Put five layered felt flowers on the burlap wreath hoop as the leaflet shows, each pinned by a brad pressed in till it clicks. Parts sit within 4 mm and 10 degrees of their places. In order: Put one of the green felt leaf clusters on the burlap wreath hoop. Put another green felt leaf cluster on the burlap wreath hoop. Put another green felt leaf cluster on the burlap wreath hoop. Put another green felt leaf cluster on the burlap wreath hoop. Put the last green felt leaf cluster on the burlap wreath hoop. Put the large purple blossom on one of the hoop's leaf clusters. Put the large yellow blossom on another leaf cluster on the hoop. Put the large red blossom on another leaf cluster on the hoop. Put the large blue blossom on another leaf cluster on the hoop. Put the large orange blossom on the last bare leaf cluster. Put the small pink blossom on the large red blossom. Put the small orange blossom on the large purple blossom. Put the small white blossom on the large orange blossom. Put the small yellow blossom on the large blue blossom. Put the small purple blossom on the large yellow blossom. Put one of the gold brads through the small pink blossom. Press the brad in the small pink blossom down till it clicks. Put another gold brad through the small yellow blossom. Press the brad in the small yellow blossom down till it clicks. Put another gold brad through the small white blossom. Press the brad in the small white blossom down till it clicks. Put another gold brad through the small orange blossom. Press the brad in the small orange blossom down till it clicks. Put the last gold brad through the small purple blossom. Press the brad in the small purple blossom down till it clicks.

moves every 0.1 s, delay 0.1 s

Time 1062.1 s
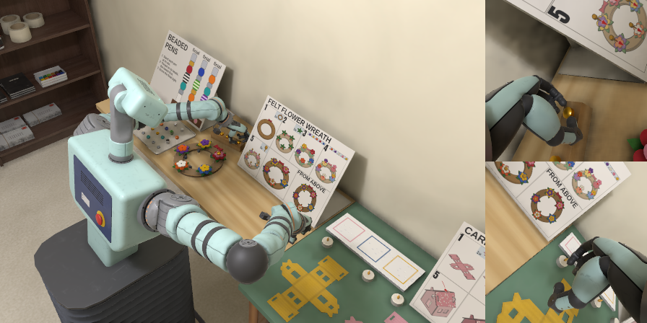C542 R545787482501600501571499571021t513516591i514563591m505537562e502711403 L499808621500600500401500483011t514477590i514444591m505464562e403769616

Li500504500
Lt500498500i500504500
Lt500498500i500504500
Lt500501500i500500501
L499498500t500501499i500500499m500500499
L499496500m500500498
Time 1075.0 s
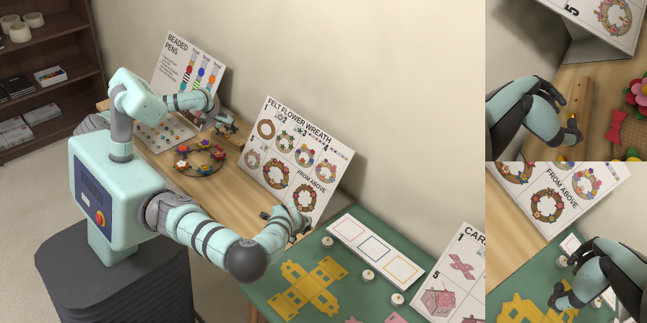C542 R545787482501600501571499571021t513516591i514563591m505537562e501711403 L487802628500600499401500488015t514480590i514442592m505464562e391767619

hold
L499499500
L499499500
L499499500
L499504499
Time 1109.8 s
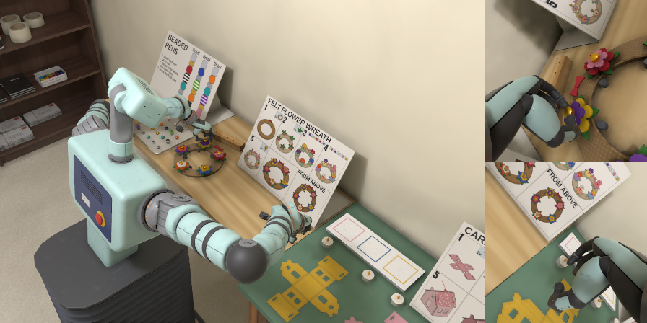C542 R545787482501600501571499571021t513516591i514563591m505537562e502711403 L465807623500600500401500484006t514475590i515450592m506464559e368766619

L499500499t501497499i501504498
L498501499m500500499
Lt500499500i500501500
Lt500501500i500499500m500500501
Lt499502500i499498500m500500501
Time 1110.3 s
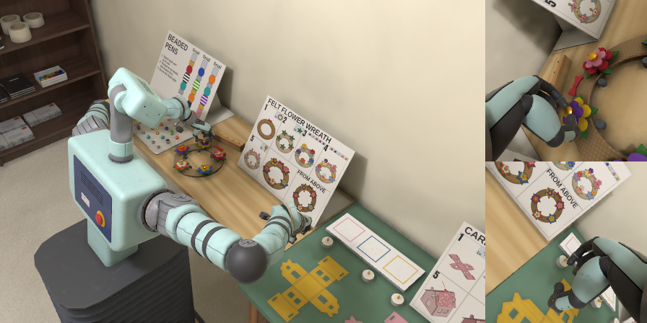C542 R545787482501600501571499571021t513516591i514563591m505537562e502711403 L464807623500600500401500484005t515475590i515450591m506464558e368766619

Lt499503500i499497500
Lt499503500
Lt500501500i500496500
Lm500500502
Lt501499500i500498500
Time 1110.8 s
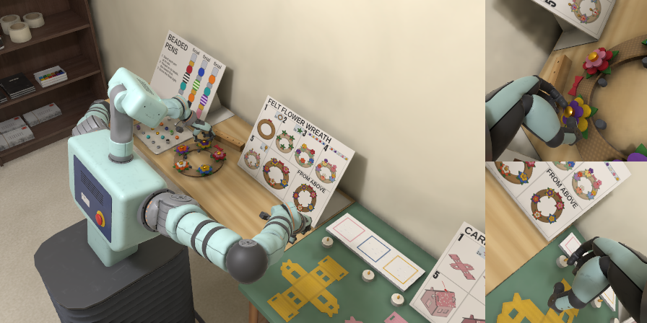C542 R545787482501600501571499571021t513516591i514563591m505537562e502711403 L464807623500600500401500484011t514478590i515446592m506464559e367766619

L499495499m500500502
L498491499t500497500i500503500m500500502
Lt500495500i500505500
L499497500i500505500
Li500504500
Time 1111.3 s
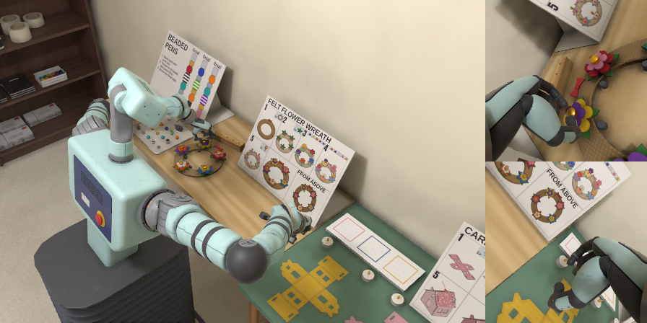C542 R545787482501600501571499571021t513516591i514563591m505537562e502711403 L464805622500600500401500484008t514476591i515447592m506464562e367765619

Lt500498500
hold
Lt500498500i500501500
Lt500500499i500502499m500500499
Lt500499500i500501500m500499500
L499502500
L499505500i500499500e502508497
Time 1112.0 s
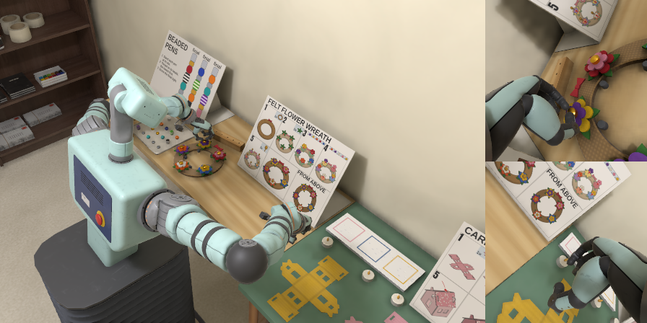C542 R545787482501600501571499571021t513516591i514563591m505537562e502711403 L464805623500600500401500484001t515471590i515451591m506463562e367765619

L499507500
L499509500500500501500
L499509500t500499500i500501500
R500499501 L499507500t500499500i500503500m500500499
L499501500t500500501i500500501
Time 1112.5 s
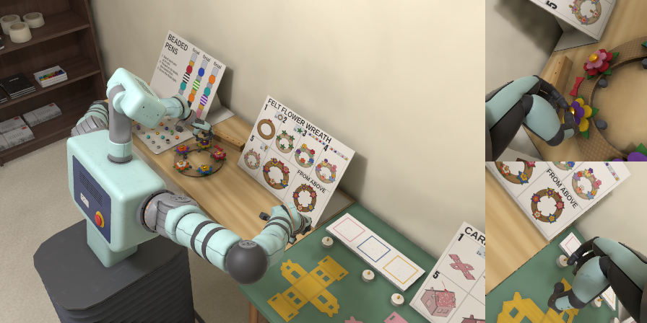C542 R544787482501600501571499571021t513516591i514563591m505537562e502711403 L464806623500600500401500484002t515471589i515450590m506463562e368767619

L499496500t500504502i499496502
L499495500t500506502i499493502m500500501
L499497499t500506501
L499502498i500496500
L500506499
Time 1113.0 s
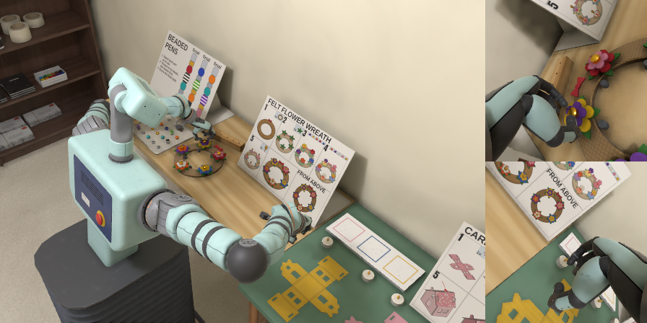C542 R545787482501600501571499571021t513516591i514563591m505537562e502711403 L464806623500600500401500484010t515477590i514444592m506463563e368766619

L500504500
hold
hold
Lt500495500i500505500
hold
Li500505500
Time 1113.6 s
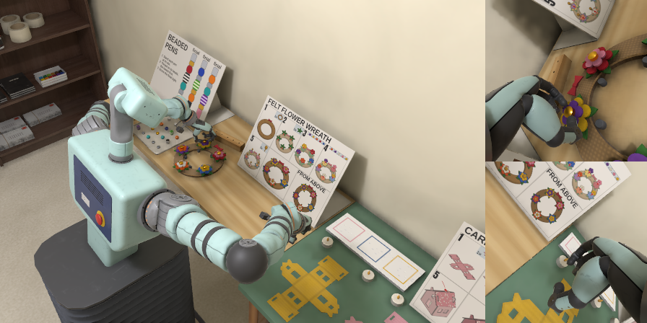C542 R545787482501600501571499571021t513516591i514563591m505537562e502711403 L464808623500600500401500484011t515477590i515444592m506463563e368767619

Lt500502500i501505500
Lt500503500i501505500
Lt500500499i500502499m500500499
Lt500496498i500502498m500500497
Lt500494497i500503497
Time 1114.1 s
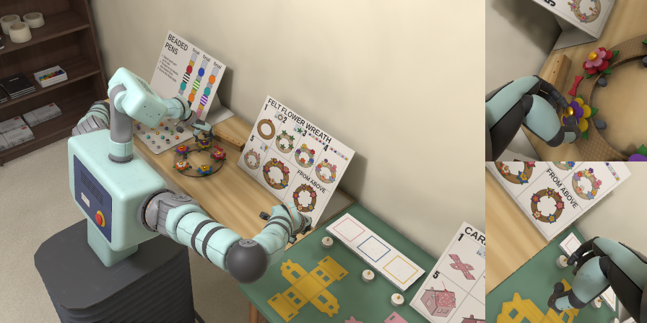C542 R545787482501600501571499571021t513516591i514563591m505537562e502711403 L464807623500600500401500484007t515476591i515450592m506463563e368767619

L499498499m500500497
L499496500t501495498i501505498m500500497
L499495500t501495499
Lm500500497
hold
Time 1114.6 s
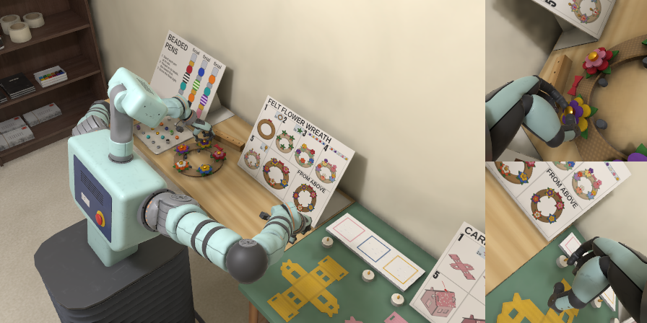C542 R545787482501600501571499571021t513516591i514563591m505537562e502711403 L464807623500600500401500484005t515474590i515450591m506463558e368767619

L500498499
Li501506497m500500498
L499499499
L499501499
L499501500t500497499i500503499
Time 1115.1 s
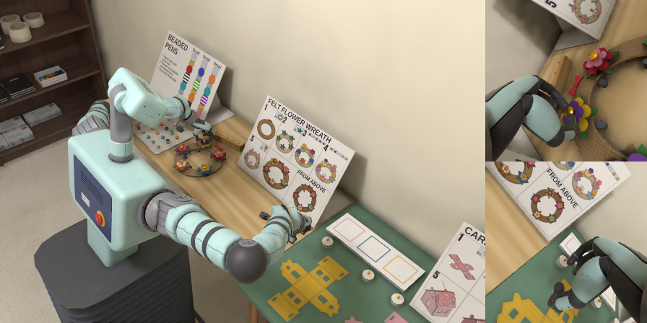C542 R545787482501600501571499571021t513516591i514563591m505537562e502711403 L464807623499600500401500484005t515474590i515450592m506463555e368767619

L499500500t500500499i501500500m500500501
Lt500501500i500499500
Lt500502500i500498500
Lt500503500i500498499
Lt500503501i500497500
Lt499506501i499493500m500500503
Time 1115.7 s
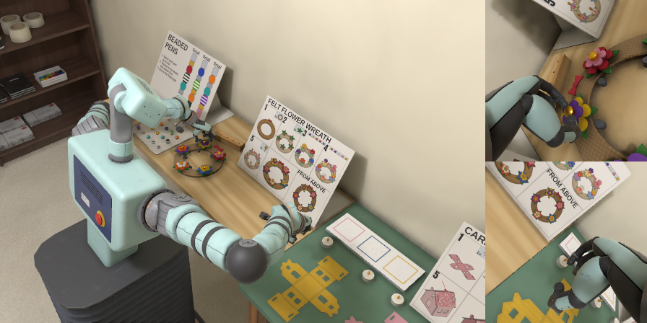C542 R545787482501600501571499571021t513516591i514563591m505537562e502711403 L464808623500600500401500484009t515477590i515448591m506463555e368767619

Lt500503500m500501504
Lt500501500m500500505
Lm500500504
L499495499
L499490499
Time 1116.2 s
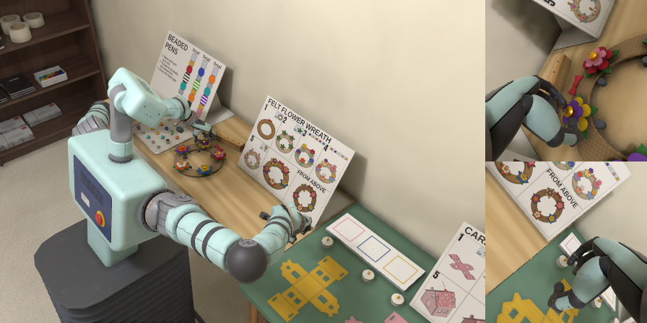C542 R545787482501600501571499571021t513516591i514563591m505537562e502711403 L464807623499600500401499484015t514480591i514441592m506463561e368767619

L496487499500502500500t499506500i499495500
L489486498500505500500t497510501i499491500
L480486497500509500500t497509500
L473485496500513500500t498505500
L466482496500514500500t500501499m499500501
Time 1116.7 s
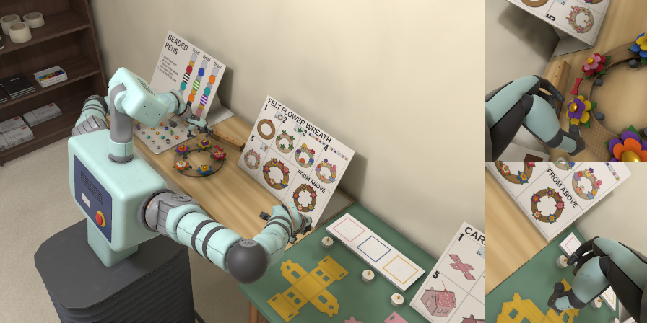C542 R545787482501600501571499571021t513516591i514563591m505537562e502711403 L458801622500600500400500494028t512489591i513433592m506463562e363762620

L459481495499515500500t501500500
L455480494499516500500t501500500e462470489
L454480493500516500500t501500500e464469486
L456481494500515501500e469469485
L460482494499515501500e475479485
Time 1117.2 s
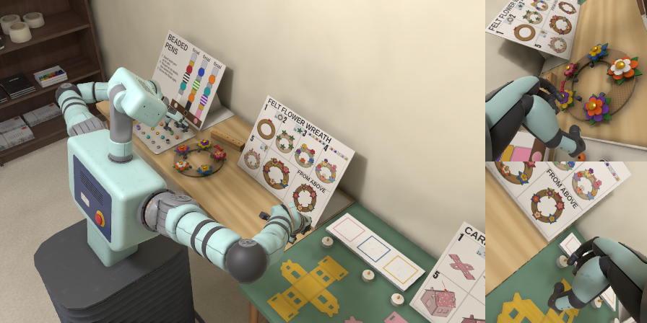C542 R544787482501600501571499571021t513516591i514563591m505537562e502711403 L436791619501600501403500522029t513489591i513432592m505463563e343745615

L465484494499515501500
L470487495499512501500
L479491497500508501500
L490495499
hold
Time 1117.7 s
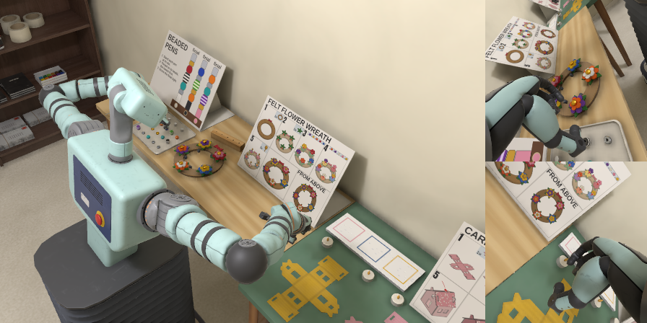C542 R544787482501600501571499571021t513516591i514563591m505537562e502712403 L421784617501600501409500542029t513489591i513432592m505463563e332742607

hold
hold
L499499499
hold
hold
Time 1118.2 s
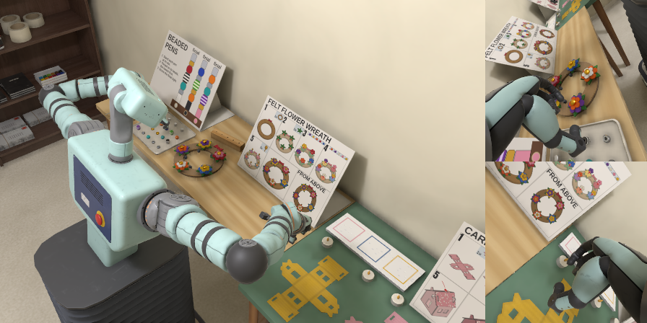C542 R545787482501600501571499571021t513516591i514563591m505537562e502712403 L421784617500600501409500542029t513489591i513432592m505463563e331741607

hold
hold
hold
hold
hold
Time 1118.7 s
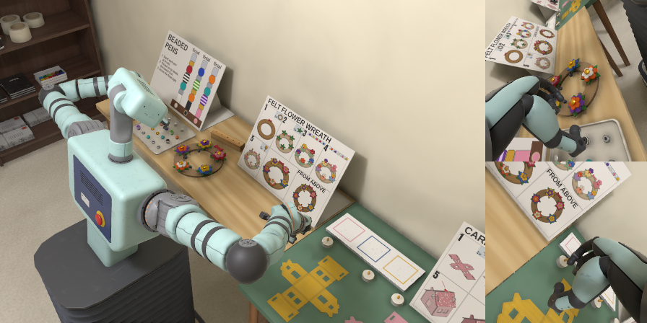C542 R545787482501600501571499571021t513516591i514563591m505537562e502712403 L421784617500600501409500542029t513489591i513432592m505463563e331741607

done
